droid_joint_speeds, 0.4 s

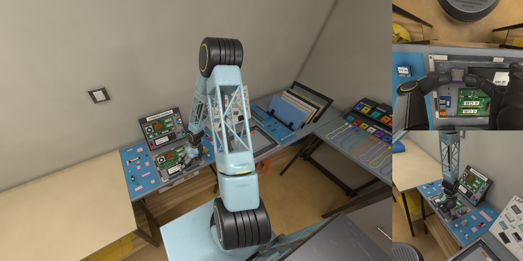R joints 19 45 10 128 -32 10 -73, 534 -71 22, -1 4 -100, -4 100 4, 20, tips 0 -24 158, 30 116 164, 0 20 160, -30 119 162. Torso joints 563. Base. Camera 12 168 935, 62 -30 -72, -44 -90 0

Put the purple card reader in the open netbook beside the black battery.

[0.00, 0.02, -0.02, 0.00, -0.01, -0.06, 0.00, 0.89, 0.000, 0.000, 0.000, 0.000, 0.000, 0.000, 0.000, 0.000, 0.000, 0.000, 0.000, 0.000, 0.000, 0.000, 0.000, 0.000]
